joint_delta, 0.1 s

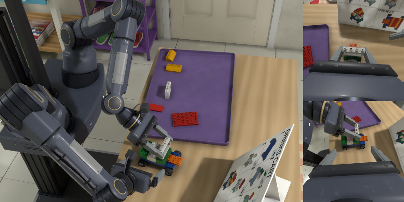R joints 42 32 8 92 31 73 50, 449 -308 120, 15 81 -57, 98 -19 0, 110. L joints -33 66 28 95 66 -61 115, 489 -196 91, 77 -17 -61, -21 -98 0, 63. Torso joints 517. Base. Camera 691 -958 1093, -21 68 -71, 97 22 -7

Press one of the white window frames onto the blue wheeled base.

L505505499498496507504490 B500500500
